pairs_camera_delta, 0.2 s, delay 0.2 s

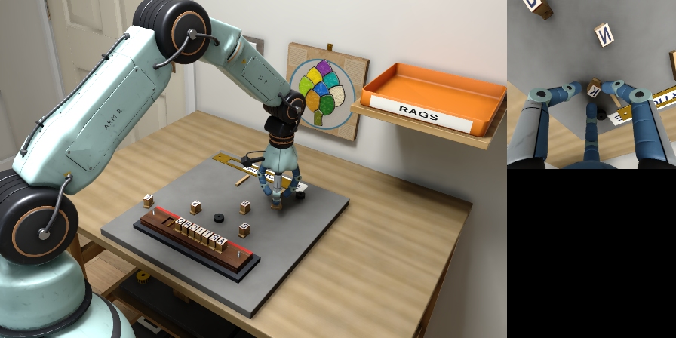R 61 64 1168, -3 85 53, 12 -52 84, 36, tips 0 -26 146, 23 13 147, -22 13 147. Base. Camera 739, 4 -85 -53

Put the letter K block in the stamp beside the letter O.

position x=+0 y=+6 z=+3 rotation rx=+0.0 ry=+0.1 rz=+0.0 thumb thumb_x=+0 thumb_y=-1 thumb_z=+0 index index_x=+1 index_y=+0 index_z=+0 middle middle_x=+0 middle_y=+0 middle_z=+0 | base forward=+0 left=+0 turn_left=+0.0
